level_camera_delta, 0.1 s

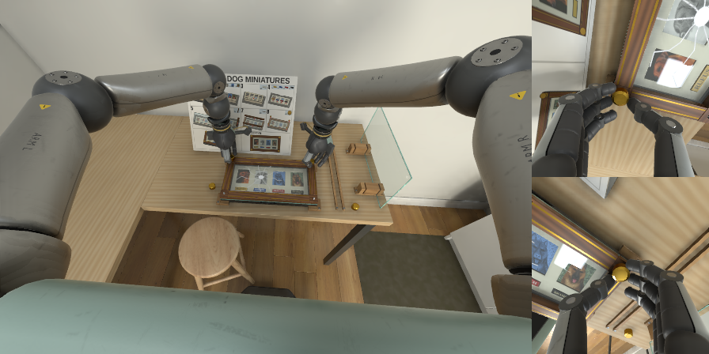R 181 590 488, 2 100 1, 80 -2 61, 17, tips 0 -17 144, 23 17 146, 0 18 147, -23 12 144. L -144 589 516, 0 100 3, 12 3 -99, 20, tips 0 19 145, 23 -15 146, 0 -19 147, -23 -11 145. Base. Head 4 54. Camera 646, 0 82 58, 100 0 0

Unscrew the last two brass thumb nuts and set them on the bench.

R496498499500548500514t500491500i500507500m500508499r500509501 L501498503500548500513t500508499i500493500m500493499r500489501 B500500500 E499500
